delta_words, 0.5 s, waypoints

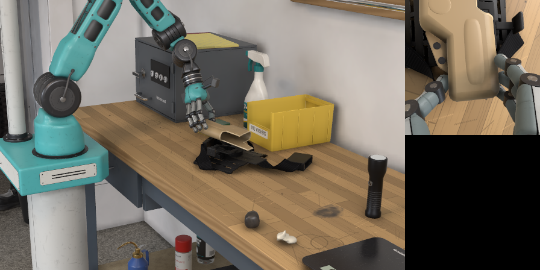R 15 571 1917, 29 86 -41, -60 -17 -78, 49, tips 0 -31 121, 19 30 128, 0 33 124, -19 29 125. Camera 667, 0 30 95, 100 -1 0

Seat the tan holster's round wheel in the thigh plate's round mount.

R right 1 down 4 away 2 tipnear 3 tipright 3 close 15t500528491i499492499m500476494r500489498
